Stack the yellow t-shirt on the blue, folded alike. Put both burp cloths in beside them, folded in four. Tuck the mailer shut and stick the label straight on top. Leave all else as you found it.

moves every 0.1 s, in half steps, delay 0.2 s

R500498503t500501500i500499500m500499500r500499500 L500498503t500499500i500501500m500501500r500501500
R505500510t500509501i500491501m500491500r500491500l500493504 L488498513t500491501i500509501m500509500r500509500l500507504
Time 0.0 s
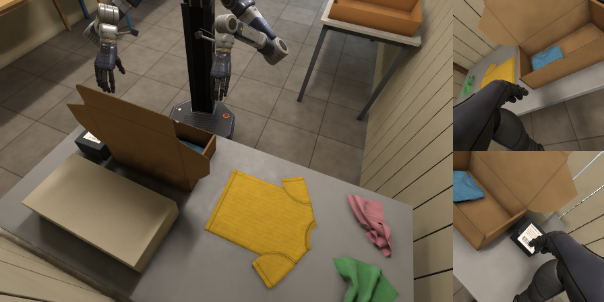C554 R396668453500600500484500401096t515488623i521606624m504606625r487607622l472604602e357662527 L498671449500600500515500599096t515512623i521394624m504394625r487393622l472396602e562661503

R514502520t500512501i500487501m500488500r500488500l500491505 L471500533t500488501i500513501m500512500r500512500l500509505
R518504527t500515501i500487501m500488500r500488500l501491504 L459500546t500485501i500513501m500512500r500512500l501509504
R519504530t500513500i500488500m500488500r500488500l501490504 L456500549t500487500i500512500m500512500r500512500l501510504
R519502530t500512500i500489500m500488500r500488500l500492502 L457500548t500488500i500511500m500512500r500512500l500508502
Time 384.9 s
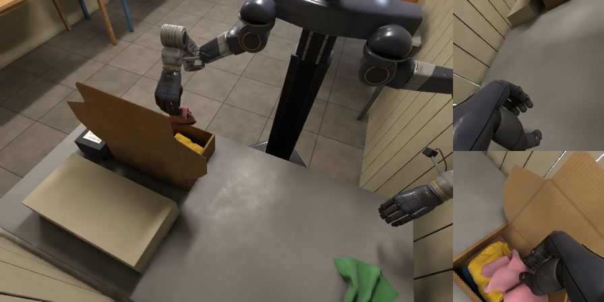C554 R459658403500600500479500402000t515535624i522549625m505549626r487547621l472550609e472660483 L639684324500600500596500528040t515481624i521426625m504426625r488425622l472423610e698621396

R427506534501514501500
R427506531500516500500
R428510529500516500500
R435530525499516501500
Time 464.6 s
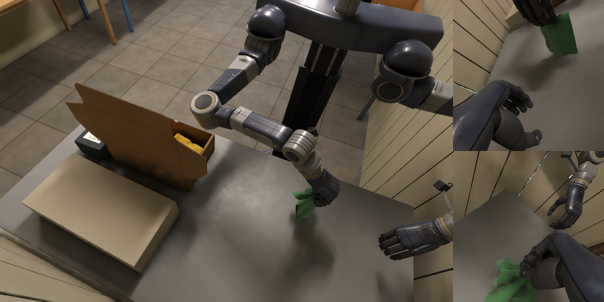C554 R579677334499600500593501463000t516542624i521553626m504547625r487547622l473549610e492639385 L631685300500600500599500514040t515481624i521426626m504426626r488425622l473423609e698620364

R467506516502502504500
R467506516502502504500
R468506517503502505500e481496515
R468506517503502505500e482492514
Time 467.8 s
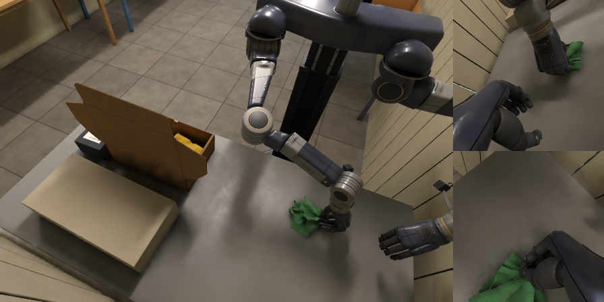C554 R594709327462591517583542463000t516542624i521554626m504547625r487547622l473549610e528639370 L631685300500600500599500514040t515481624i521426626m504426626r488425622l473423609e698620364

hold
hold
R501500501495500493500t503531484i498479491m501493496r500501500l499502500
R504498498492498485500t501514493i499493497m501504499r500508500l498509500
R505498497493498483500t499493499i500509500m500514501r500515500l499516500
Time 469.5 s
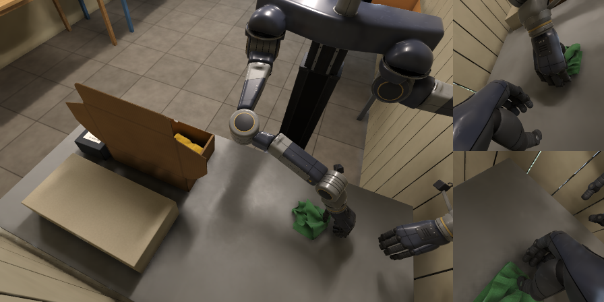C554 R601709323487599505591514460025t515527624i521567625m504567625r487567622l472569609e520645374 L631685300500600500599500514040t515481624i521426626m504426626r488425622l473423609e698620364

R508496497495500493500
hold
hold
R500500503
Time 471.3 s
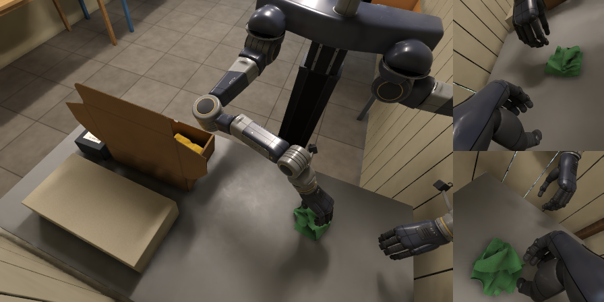C554 R577687325501600500585499447030t515524624i521569625m504569625r487570622l472572609e493643386 L631685300500600500599500514040t515481624i521426626m504426626r488425622l473423609e698620364

R503506508500516500500t500503500i500497500m500498500r500498500l500498500
R507510517501532501500t500506500i500498500
R507512519501536501500t500502500i500498500r500498500e499496499
R508512518501536501500t500506499i500497500m500498500
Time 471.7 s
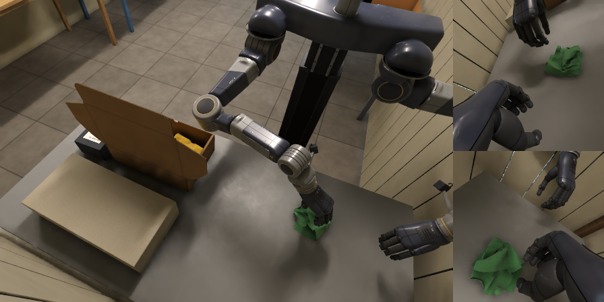C554 R578689326500600501578501438026t515527624i521567625m504568625r487568622l472570609e493643386 L631685300500600500599500514040t515481624i521426626m504426626r488425622l473423609e698620364

R509510516501536501500t500499500i500499500m500499500
R509512516503536500500
R509512516501538501500t500497501i500501500
R509512516501538501500
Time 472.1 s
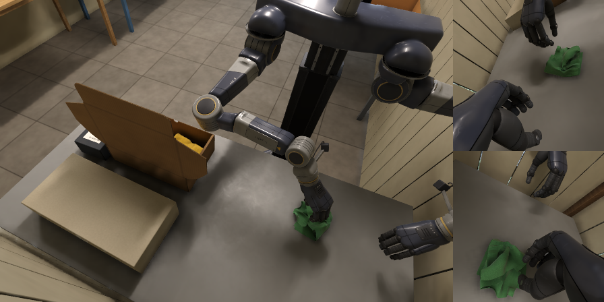C554 R579691329499600502561502421022t515529624i521566625m504566625r487568622l472570609e494644385 L631685300500600500599500514040t515481624i521426626m504426626r488425622l473423609e698620364

R508512518501536501500
R508512518501536501500e526510489
R508512518501538501500e528510487
R509512516501536501500e533512487
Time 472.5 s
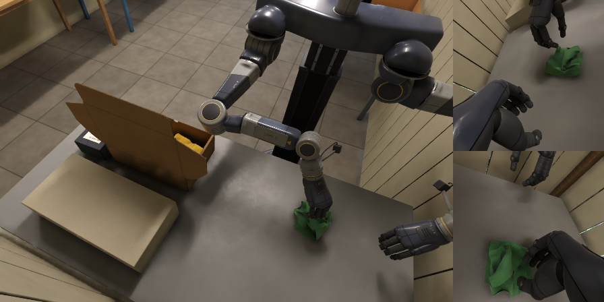C554 R581694333499600503536503407024t515527625i521566625m504566625r487567622l472570609e499647384 L631685300500600500599500514040t515481624i521426626m504426626r488425622l473423609e698620364

R509512516501536501500e535514488
R509512516501536501500e535514488
R506520514503530500500e531516493
R503528511504526498500
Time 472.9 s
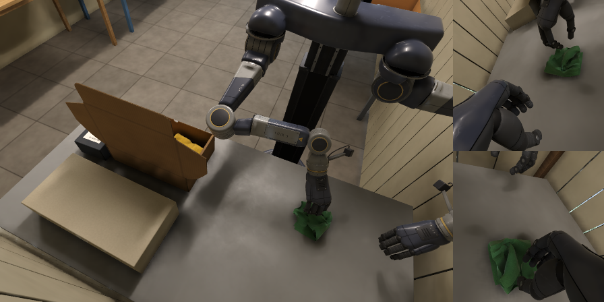C554 R584698336500600505505505400024t515527625i521566625m504566625r487567622l472570609e506650381 L631685300500600500599500514040t515481624i521426626m504426626r488425622l473423609e698620364

R503532511506524500500
R505532510504520501500
R502528507501512501500
R499522504
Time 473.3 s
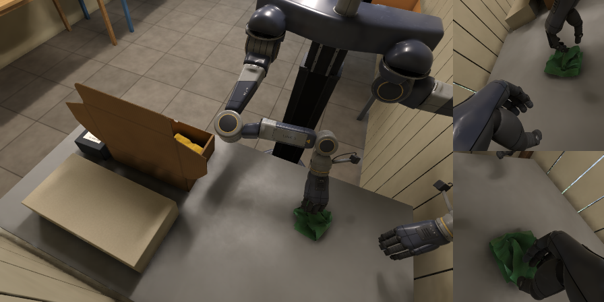C554 R585705338501600509487509401024t515527625i521566625m504566625r487567622l472570609e511654381 L631685300500600500599500514040t515481624i521426626m504426626r488425622l473423609e698620364

R500520503
R499518501
R499510501
hold
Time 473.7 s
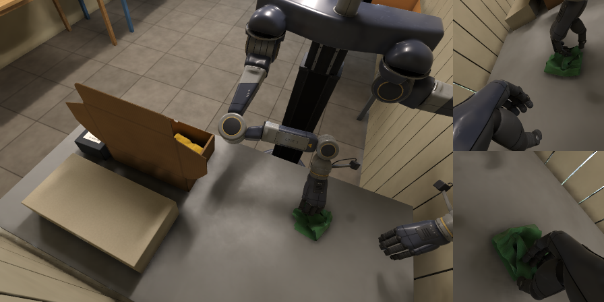C554 R585709339501600509485509401024t515527625i521566625m504566625r487567622l472570609e512657382 L631685300500600500599500514040t515481624i521426626m504426626r488425622l473423609e698620364

R499500504
hold
hold
hold
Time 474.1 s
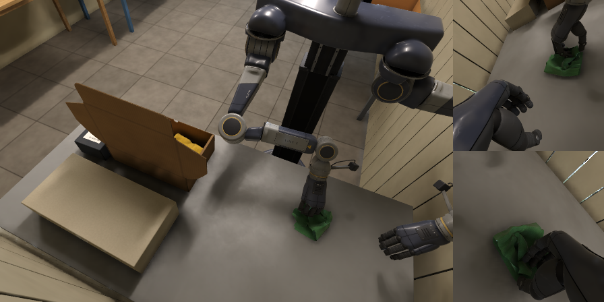C554 R585710339501600508485508401024t515527625i521566625m504566625r487567622l472570609e512657382 L631685300500600500599500514040t515481624i521426626m504426626r488425622l473423609e698620364

R500498500501500499500t500506500i500496500m500495500r500494500l500495500
R500496500
Rt500506500i500496500m500495500r500494500l500495500
R499498501499500499500t500505500i500496500m500495500r500494500l500496500
Rt500505500i500496500m500495500r500494500l500496500
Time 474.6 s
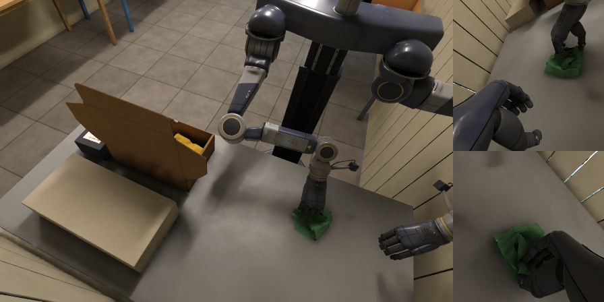C554 R585710339501600509485509402014t515533625i521563625m504561625r487562622l472565609e512657382 L631685300500600500599500514040t515481624i521426626m504426626r488425622l473423609e698620364

Rt500505500i500495500m500495500r500494500l500496500
Rt500505500i500495500m500495500r500494500l500496500
Rt500505500i500495500m500495500r500494500l500496500
Rt500506500i500495500m500494500r500494499l501496500
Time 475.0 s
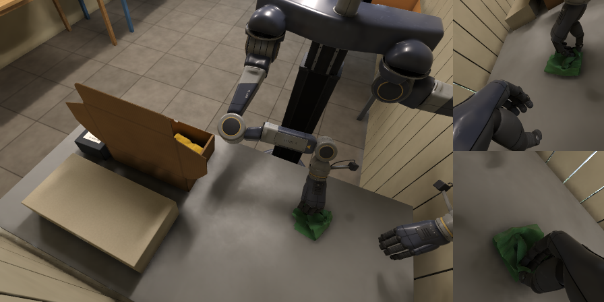C554 R585710338502600509485509401003t515539625i521557625m504555626r487554622l472560609e512657383 L631685300500600500599500514040t515481624i521426626m504426626r488425622l473423609e698620364

Rt500506500i500494500m500494500r500495499l501495500
Rt500507499i500493499m500494499l500496500
Rt500503499i500492498l500496500
Rt502520494i498488496m501492497l500495500
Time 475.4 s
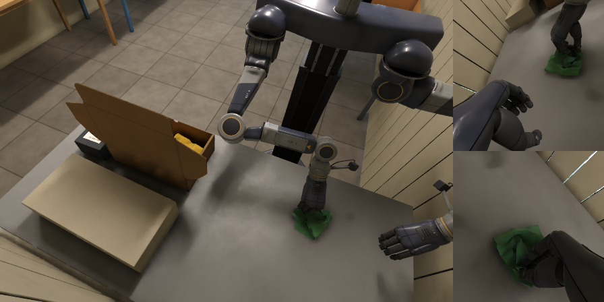C554 R585710338502600509485509401000t515540626i522555627m503551627r487548621l473555609e512657383 L631685300500600500599500514040t515481624i521426626m504426626r488425622l473423609e698620364

Rt504534486i497481492m502490495
Rt506544478i497477489m502488493
hold
hold
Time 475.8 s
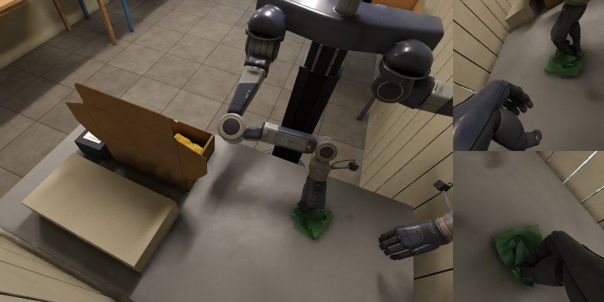C554 R585710338502600509485509401000t515542626i522552626m504548626r487547621l472549609e512657383 L631685300500600500599500514040t515481624i521426626m504426626r488425622l473423609e698620364

hold
R497490500499496501500e494488495
R496482499497492500500
R494480497497490500500
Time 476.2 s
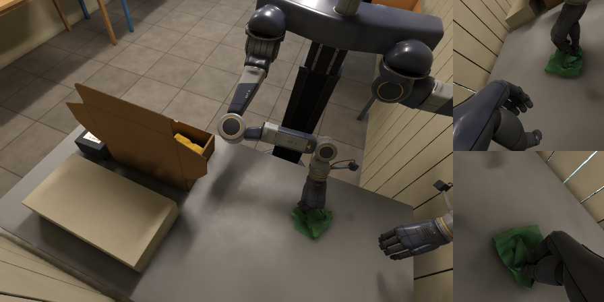C554 R585709338502600509486509401000t514545625i522553626m502547625r487547621l472549609e511656382 L631685300500600500599500514040t515481624i521426626m504426626r488425622l473423609e698620364

R496480499497488500500
R496480499497490500500
R494482500496490502500
R494488500
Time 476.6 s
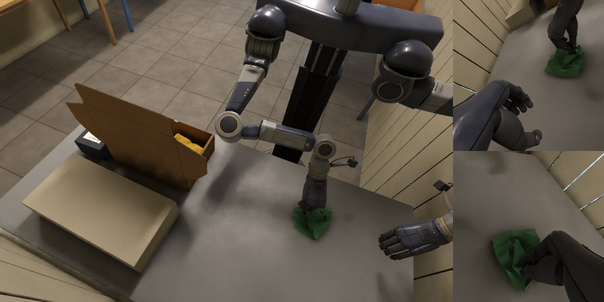C554 R584705337501600507494507400000t514546625i522553626m503546625r487547621l472549609e509654382 L631685300500600500599500514040t515481624i521426626m504426626r488425622l473423609e698620364

R497494500
hold
hold
hold
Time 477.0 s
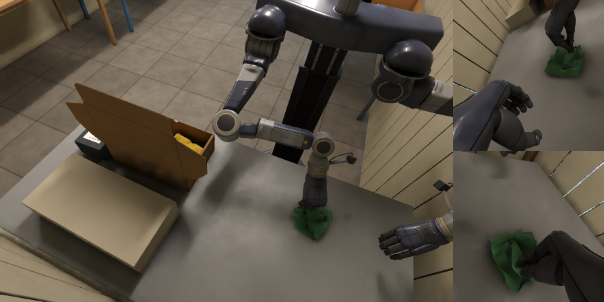C554 R583703337500600505497505400000t513547624i522553627m503545624r487547621l472549609e508653382 L631685300500600500599500514040t515481624i521426626m504426626r488425622l473423609e698620364

R493500499499490499500
R487498494497478497500
R484498491497474497500e467488510
R483498492496474499500
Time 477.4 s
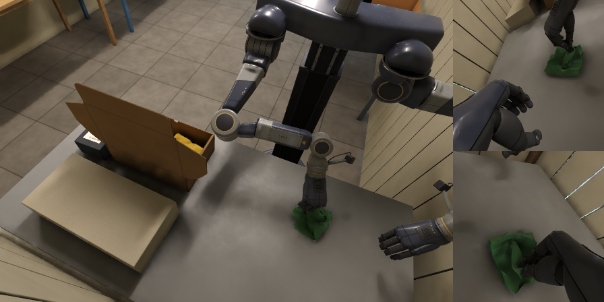C554 R582703336500600504508504400000t513547624i522553627m503545624r487547621l472549609e504653383 L631685300500600500599500514040t515481624i521426626m504426626r488425622l473423609e698620364

R484498494497476500500
R485498492499476499500t507536480
R484498491497476497500
R484498491496474499500
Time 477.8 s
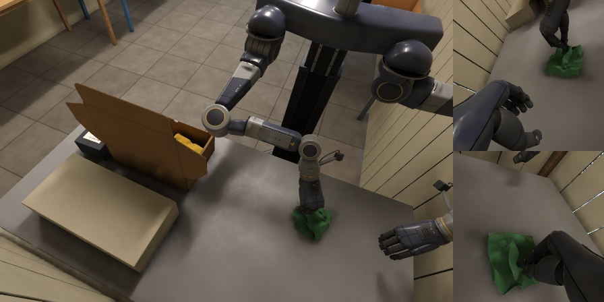C554 R578703333500600502527502404000t513548624i522553626m503545624r487547621l472549609e498650386 L631685300500600500599500514040t515481624i521426626m504426626r488425622l473423609e698620364

R485498492496474499500
R484500491499476499500e476480508
R484502491499474499500
R485504489500472500500
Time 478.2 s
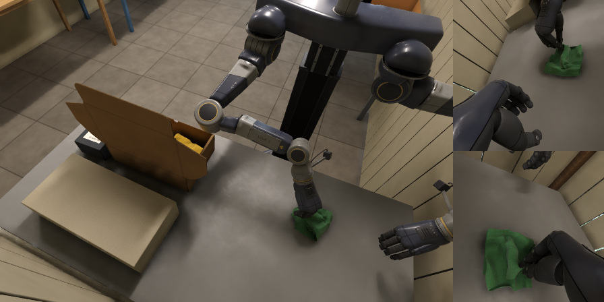C554 R575703331500600500545500411000t513548624i522553626m503545624r487547621l472549609e492647388 L631685300500600500599500514040t515481624i521426626m504426626r488425622l473423609e698620364

R487506488500472500500
R487506488500472500500
R485506489499472499500
R485506489499472499500
